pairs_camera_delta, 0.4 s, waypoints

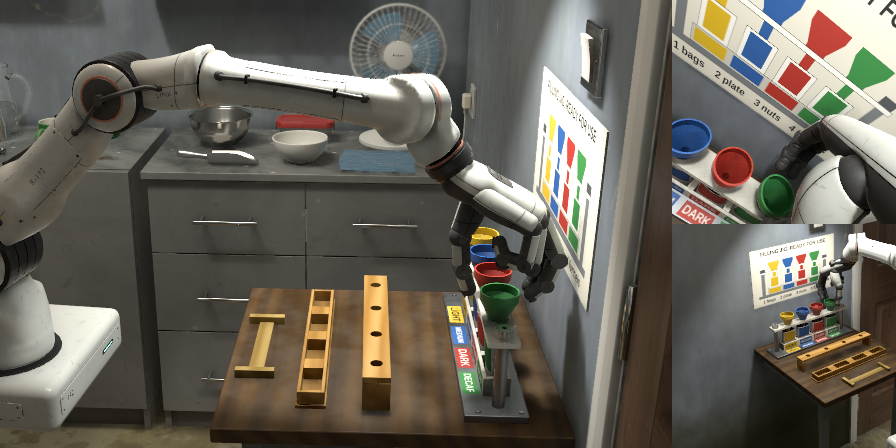R 231 84 1253, 0 93 37, 100 1 -4, 65, tips 21 23 177, 34 110 178, 9 110 178, -14 57 93, -30 55 83. Base. Camera 694, 1 -94 -35

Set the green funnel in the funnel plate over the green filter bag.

position x=-46 y=-35 z=-11 grip=-1 thumb thumb_x=+0 thumb_y=+0 thumb_z=+0 index index_x=+0 index_y=+0 index_z=+0 middle middle_x=+0 middle_y=+0 middle_z=+0 ring ring_x=+0 ring_y=+0 ring_z=+1 little little_x=+0 little_y=+0 little_z=+0 | base forward=+0 left=+0 turn_left=+0.0
